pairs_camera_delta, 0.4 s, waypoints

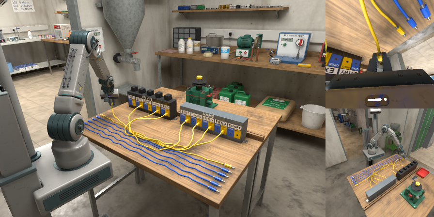R -340 -35 1511, -2 59 80, -100 6 -7, 13. Base. Camera 664, -4 -91 -41

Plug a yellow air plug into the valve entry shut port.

position x=+20 y=-7 z=+2 rotation rx=+0.6 ry=+17.1 rz=+7.3 grip=-12 | base forward=+0 left=+0 turn_left=+0.0
